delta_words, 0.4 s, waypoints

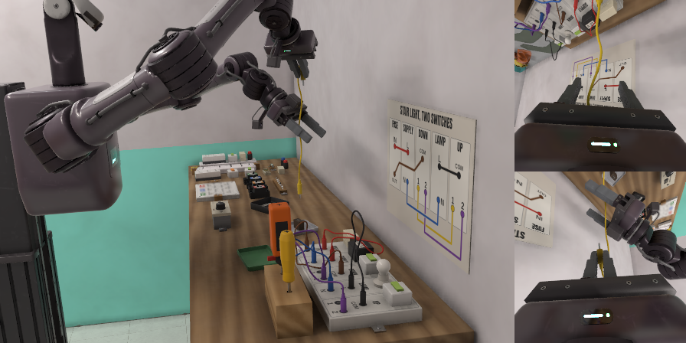R 104 63 1272, 29 67 69, -92 0 39, 10. L 133 223 1301, 66 62 -42, 54 -1 84, 70. Base. Camera 546, -1 23 97, 100 5 0

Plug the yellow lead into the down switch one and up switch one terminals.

R away 1 close 10 L right 4 down 27 away 26 tipnear 1 cw 1 tipleft 5 close 45 B500500500
